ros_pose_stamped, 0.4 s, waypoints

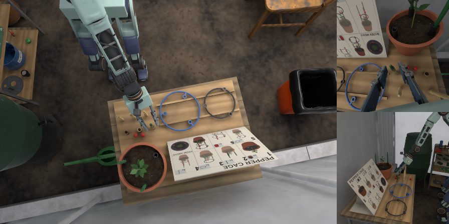R 575 251 133, 53 25 -81, 42 -91 0, 39. Base. Camera 688 327 1097, -17 0 -99, 3 100 0
pose: {position: {x: 0.5752, y: 0.2513, z: 0.1332}, orientation: {x: -0.930, y: -0.205, z: -0.298, w: 0.067}}
gripper: {position: 0.0393}
base: {forward: 0.0000, left: 0.0000, turn_left: 0.000}

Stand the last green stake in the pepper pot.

pose: {position: {x: 0.5783, y: 0.2523, z: 0.1284}, orientation: {x: -0.929, y: -0.204, z: -0.300, w: 0.068}}
gripper: {position: 0.0003}
base: {forward: -0.0001, left: 0.0000, turn_left: 0.000}
